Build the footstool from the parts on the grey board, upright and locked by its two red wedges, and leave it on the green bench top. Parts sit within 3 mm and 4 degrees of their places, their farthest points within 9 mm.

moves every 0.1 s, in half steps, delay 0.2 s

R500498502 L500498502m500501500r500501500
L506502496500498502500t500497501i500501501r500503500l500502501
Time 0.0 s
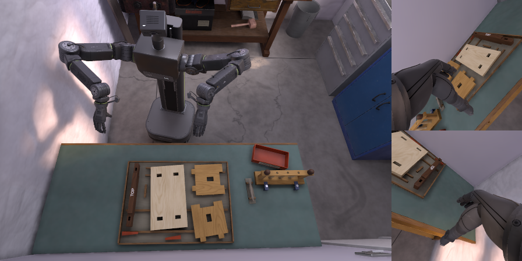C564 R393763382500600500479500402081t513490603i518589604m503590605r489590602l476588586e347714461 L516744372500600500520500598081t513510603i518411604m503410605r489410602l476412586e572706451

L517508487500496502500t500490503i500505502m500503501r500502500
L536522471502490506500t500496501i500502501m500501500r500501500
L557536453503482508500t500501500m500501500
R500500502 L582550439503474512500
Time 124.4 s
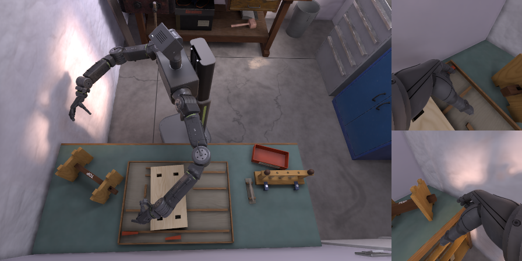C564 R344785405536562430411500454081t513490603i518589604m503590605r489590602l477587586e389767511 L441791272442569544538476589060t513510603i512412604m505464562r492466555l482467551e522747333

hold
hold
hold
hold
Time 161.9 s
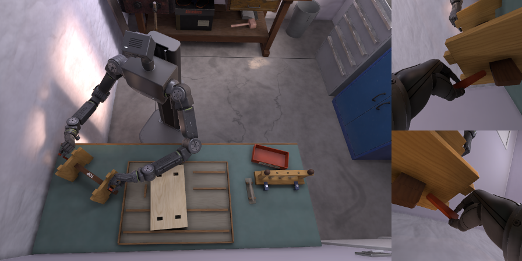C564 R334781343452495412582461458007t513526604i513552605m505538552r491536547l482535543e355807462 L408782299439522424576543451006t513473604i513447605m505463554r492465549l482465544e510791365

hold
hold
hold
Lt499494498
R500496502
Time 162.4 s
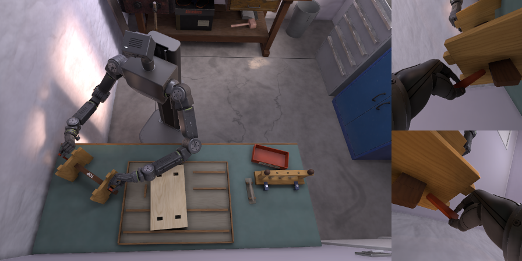C564 R334781343452495412582461457007t513526604i513552605m505538552r491536547l482535543e355807461 L408782299439522424576543451006t514473604i513446606m505463555r492465549l482466545e510791365

hold
hold
hold
R500500502e498498498
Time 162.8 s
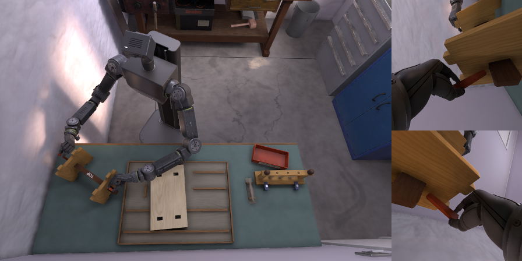C564 R334780343452495412582461457007t513526604i513552605m505538552r491536547l482535543e355807461 L408782299439522424576542451006t513473604i513446606m505463555r492465549l482466545e510791365

Re500500498 L500500502500502498500
R502504502498498500500 L498502502498504498500
R504504502 L498504504496504496500
R504508502 L496506504496504496500
R506508500 L496508504496504496500
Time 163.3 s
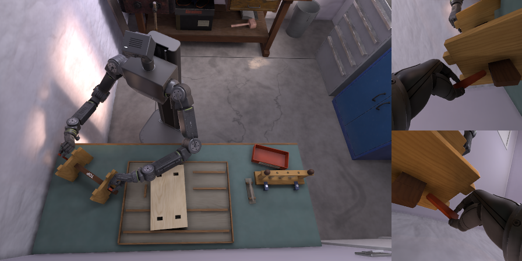C564 R334781343452495412582461458007t513526604i513552605m505538552r491536547l482535543e355807461 L408782299438522424576542450006t513473604i513446606m505463555r492465549l482466545e510791365

R506510500 L496510504498504496500
R504512500 L496510504
R504512500500500502500 L498510504
R504510500 L498510504
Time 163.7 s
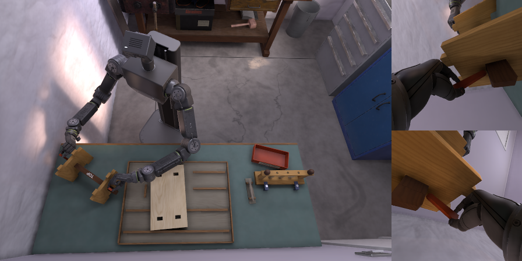C564 R335782343453494412582461459007t513526604i513552605m505538552r491536547l482535543e357808460 L407784300437522425576539447006t513473604i513446606m505463555r492465549l482466545e509792366

R504508500 L498508504
R504506500 Lt502494499i501508498
L498504502t502492498i501509497
R502504500 Lt503491498i501511497m500499499r500499499l500499499
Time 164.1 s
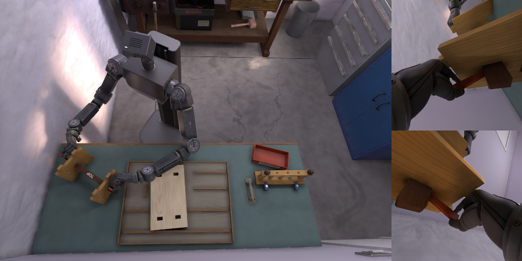C564 R335784343453493412583462459006t512526604i513552605m505538552r491536547l482535543e359809460 L406786300437522426576539447005t512473604i513446606m505463555r492465549l482466545e508793366

Rt504512496 Lt504489497i502511497m500499498r500499498
Lt504488496i502512496
Lt504487496i502514496l500500499
Lm500500499
hold
Li502514495
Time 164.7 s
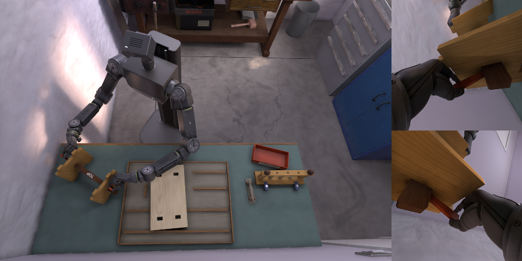C564 R335784343453493412583462459006t512526604i513553605m505538552r491536547l482535543e359809460 L406786300437522426576539447005t512472604i513447605m505462553r492464548l482465544e508793366

Rt502506498i501494498 L498504500t502493498i501507498
R502504500t499500500i500499500 Lt500499500i500499500
Rt500499500i500501500 L498504502t500501500
Rt500499500i500502500 Lt501502500i500499500
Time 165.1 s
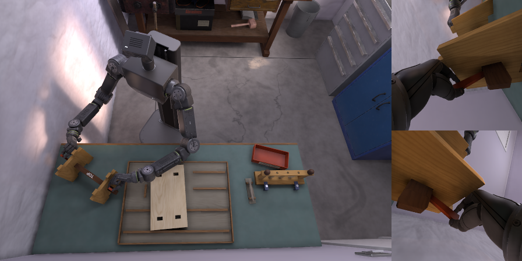C564 R335784343453493412583462459007t512526604i513553605m505538552r491536547l482535543e359809460 L406786300437522426576539447006t511473604i513447606m505462553r492464547l482465543e508793366

Rt501498500i500502500 Lt501502500i500499500
Rt501497500i500503500 Lt501503500i500497500
Rt500496500m500500501r500500501l500500501 Lt500506500i500495500m500502503r500500501l500500502
Rt500497500i500502500m500499505 Lt500505500m500501506r500503503l500501503
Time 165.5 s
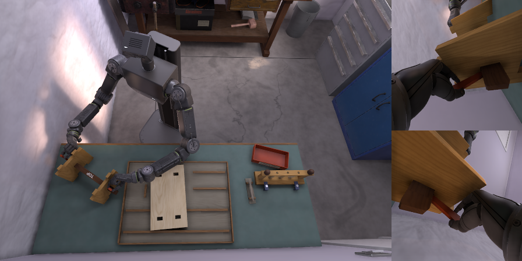C564 R335785342453494412583462459010t512524604i513555605m505538552r491536547l482535543e360810460 L406787300437522426576539447009t512475604i513445606m505462553r492464547l482465543e508794366

Ri500502500m500498506r500499505l500498504 Li500498499m500502506r500502505l501502503
Rt501499500m500499506r500499503l500499503 Lm500500505r500501503l500501504
Rm500500505l501498503 Lm500499504r500500502
Rm500500504r500500502l501499503 Lm500500502r500500502l500500503
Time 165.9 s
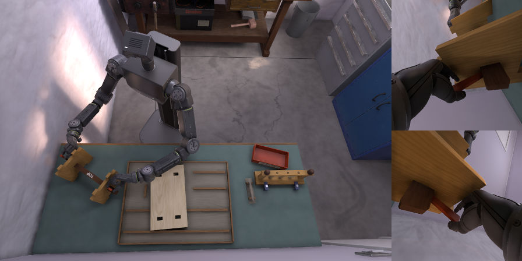C564 R335785343453494412583462459014t512521604i513558605m505536557r491535550l482534546e360810460 L406787300437522426576539447015t512480604i513441605m506464558r492466551l482467546e508794366

R502498502500500498500m500500502 Lm500500502
R502500502m500500501 L502498502502500502500m500500501r500500502
R500498502503496492500r500500502l500500501 L502496500508500505500
R500494502507492481500 L504490500517502511500r500500502
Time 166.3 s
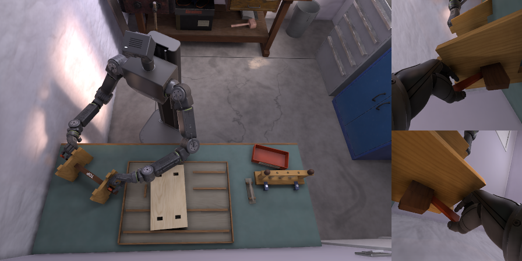C564 R335785343453494412582461458015t513520604i513559605m505536561r491534553l482532549e360810460 L406787300437522426576539447015t512480604i513440605m506464562r492466553l482467549e508794366

R496488504512488469500m500500501l500500501 L506484498529504518500e494502500
R496484504517482457500 L510478495542506527500e492502501
R494480504520480448500r500499501 L511474493551510532500
R494480504522476442500 L513476491553514534500
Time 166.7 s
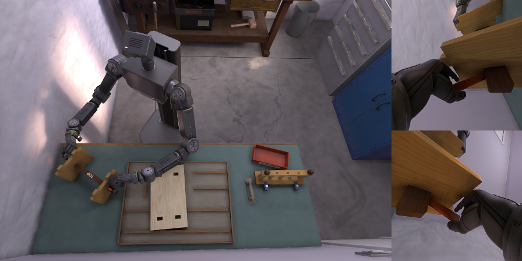C564 R335785343457503410579454460015t513520604i513559605m505536562r491534555l482532550e356808461 L406785300434526429572550451015t512480604i513440605m506464562r492466555l482467550e507794367

R490480505519476440500 L511480493551518532500
R490482505513472441500 L511486493546520528500
R489484507506472443500 L511488493540520523500t501496500i500504500
R489488507502474448500 L511492493531516514500i500509500
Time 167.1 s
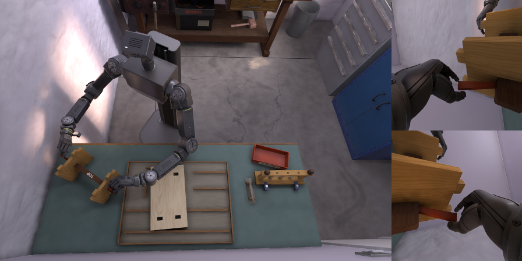C564 R334782343474526407565434463015t513520604i513559605m505536562r491534556l482532550e346799463 L408782299423532444556575465015t512480604i513440605m506464562r492466556l482467550e505795367

R489490507501480456500t500504500i500496500 L510496493523510506500t500496500i500504500
R490492505503486468500e493490489 L508498493516506499500t500496500i500504500
R490496505506490477500i500496500 L508498495512504495500i500503500
R492498505509492487500t500503500i500496500 L506498498508504495500t500497500
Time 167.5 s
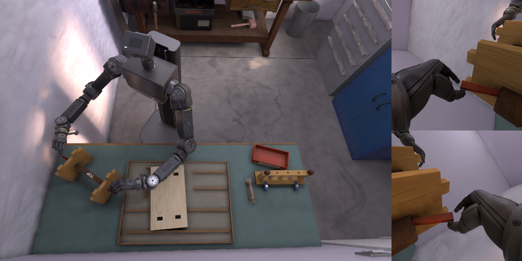C564 R333781344497533406548418470012t513522604i513557605m505536562r491534556l482532550e345798461 L409781298416534457547585475008t513476604i513446605m506464562r492466556l482467550e503794366

R492500505509494491500t500503500i500496500 L504500500506504498500i500503499
R496498504508496495500t500503500i500496500 Lt500493498i501507498m500500498r500500498l500500499
Rt500501500i500499500 Lt500499500i500501500m499500500r499500500l500500501
R500498502t500503499i501495499m500500499r500500499 Lt500496499i500503499r500500499l501500500
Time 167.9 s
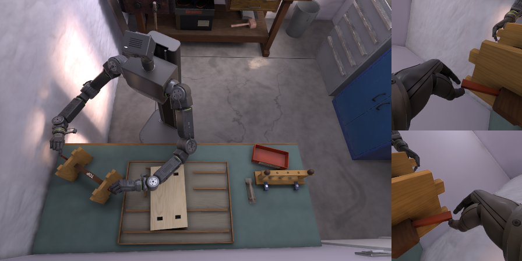C564 R332781344504537407542415468006t513525604i513553605m505536562r491534556l482532550e343795461 L410781297416538461548585478003t513473604i513450605m506464562r492466556l482467550e504792365

Rt500501500i500499500m500501500r500501500 Lt501493498i501507498m500500498r500500498l500500498
Rt500501500i500498500 Lt500501500i500499500m500500501r500500501l501500500
Rt500506499i501494498m500500499r500500499l500501499 Lt500504502i499495502l500500501
Rt500499500i499500500m499500500r500499500l501500500 Li499493502
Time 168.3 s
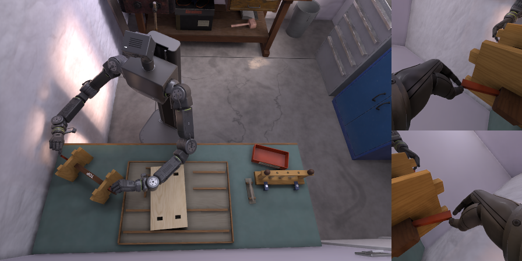C564 R331781344505538408542415467003t513528604i513550605m505537562r491534555l482532550e342794461 L410781297416538462548585478000t513467603i514455603m505464560r492466554l482467549e503792364

Rt500499501i500503501 Lt500503501i499496501
R502500502504496498500m500500501r500500501 L500498502502502496500i500499500
R502502500506490498500 L498500502503508492500
R504502498514484501500 L494500502505514486500
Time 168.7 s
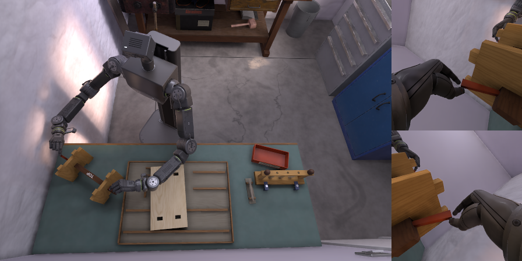C564 R331781344505538408542415467003t513528604i513549605m505537562r492533555l482532550e342794461 L410781297416538462548585478003t513472605i513449605m505464563r492466556l482467550e503792364

R506502494520480504500 L490502505504518478500
R511496491527480512500 L488498505502520470500
R515492489533480517500 L485494507499522462500e493430460
R517490489536480523500 L481492510499522458500
